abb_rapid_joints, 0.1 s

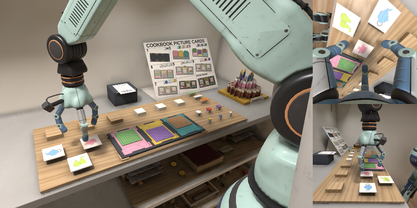R joints -16 36 94 -3 43 33, 501 144 92, -1 -1 -100, 96 -27 -1, 88, tips 0 -51 146, 45 26 146, -45 26 147. Torso joints 280. Base. Camera -57 387 460, 62 -65 -44, -71 -70 2
MoveAbsJ [-15.6,36.2,93.7,-3.2,43.4,33.3], vmax, fine, tool0;
g_MoveTo 87.9;
Set_thumb [0.0,-51.4,146.2];
Set_index [45.2,26.4,146.5];
Set_middle [-45.0,26.4,146.7];
Set_torso [280.0];
Set_base [0.0,0.0,0.0];

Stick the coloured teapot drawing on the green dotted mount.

MoveAbsJ [-19.7,40.4,85.7,-3.3,47.1,37.3], vmax, fine, tool0;
g_MoveTo 87.7;
Set_thumb [0.0,-51.5,146.2];
Set_index [45.5,25.7,146.4];
Set_middle [-44.6,26.2,146.7];
Set_base [-0.1,0.0,0.0];
